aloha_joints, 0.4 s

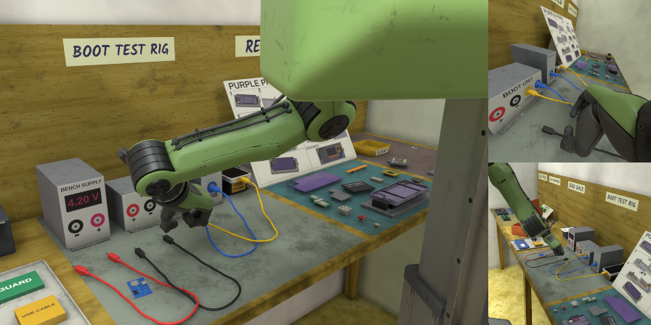R joints -27 38 109 -106 162, 213 -477 51, 23 -33 -92, -81 -59 1, 9, tips 17 30 106, 18 64 108, 6 43 74, -10 40 66. Torso joints 810. Base. Camera 178 257 426, -11 -94 -32, -99 12 0
[-0.471, 0.669, 1.906, -1.851, 2.834, 0.09, 0.017, 0.030, 0.106, 0.018, 0.064, 0.108, 0.006, 0.043, 0.074, -0.010, 0.040, 0.066, 0.810, 0.000, 0.000, 0.000]

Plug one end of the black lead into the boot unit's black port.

[-0.395, 0.628, 1.711, -1.697, 2.768, 0.09, 0.018, 0.031, 0.107, 0.018, 0.064, 0.107, 0.006, 0.043, 0.074, -0.010, 0.040, 0.066, 0.810, 0.000, 0.000, 0.000]
